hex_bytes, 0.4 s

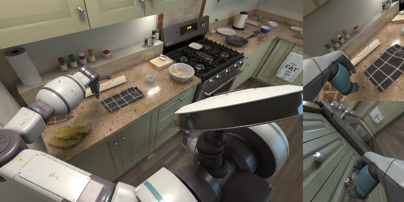R 336 1293 1004, -62 26 74, 77 -1 64, 55, tips 21 20 153, 30 96 154, 6 96 154. L -322 697 754, -1 100 1, 44 1 -90, 34, tips 21 -31 154, 30 -85 154, 6 -85 154. Base. Camera 1796, 3 71 71, 100 -4 0

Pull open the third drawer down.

7FA7FB82480080080088B800800800800800800800800800800800800800800800B6A800800800800800800800800800800800800
